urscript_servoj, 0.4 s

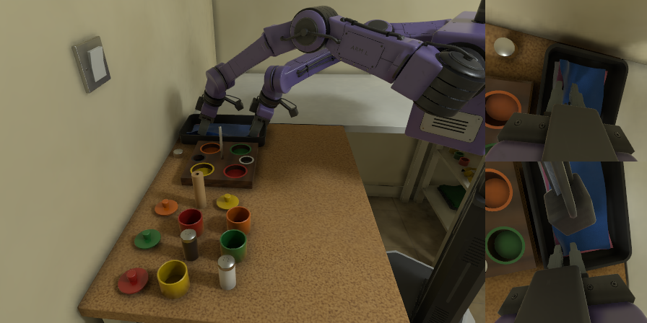R joints 91 -22 67 45 -74 -72 59, 577 183 41, 39 7 -92, 52 -84 16, 17. L joints 110 0 -3 55 7 -37 45, 728 276 41, 40 8 -91, 52 -84 16, 17. Torso joints 727. Base. Camera 8 932 532, 54 -64 -55, -78 -63 -3
servoj([1.5869, -0.3861, 1.1608, 0.7816, -1.2843, -1.2589, 1.0260]) # right
rq_move(209) # right
servoj([1.9275, 0.0000, -0.0481, 0.9547, 0.1135, -0.6542, 0.7877]) # left
rq_move(209) # left
set_torso([0.727])
set_base([0.000, 0.000, 0.0000])

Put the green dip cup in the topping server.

servoj([1.6674, -0.3248, 1.2200, 0.9138, -1.2463, -1.3241, 1.0935]) # right
rq_move(188) # right
servoj([2.0504, -0.0093, -0.0522, 1.0750, 0.1168, -0.6803, 0.7958]) # left
rq_move(191) # left
set_torso([0.726])
set_base([0.000, 0.000, -0.0003])
